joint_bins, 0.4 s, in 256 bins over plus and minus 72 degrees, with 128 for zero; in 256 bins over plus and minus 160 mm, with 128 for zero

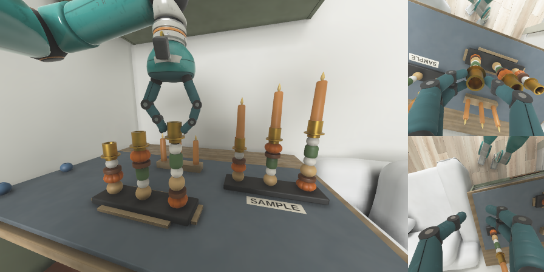R joints 127 57 -78 110 -63 91 150, 391 -70 294, 1 -1 -100, -36 93 -1, 34, tips 0 -26 146, 12 25 147, -12 25 147. L joints 55 96 -17 134 -71 98 -166, 320 310 212, 0 0 -100, -71 70 0, 28, tips 0 23 145, 12 -23 146, -12 -22 146. Torso joints 448. Base. Head 46 11. Camera 170 67 245, 68 70 -19, 72 -70 0

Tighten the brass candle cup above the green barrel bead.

128 128 128 128 128 128 128 69 128 128 128 128 128 128 128 128 128 130 129 126 128 128 127 157 66 128 130 128 128 128 128 128 127 128 128 128 128 128 128 128
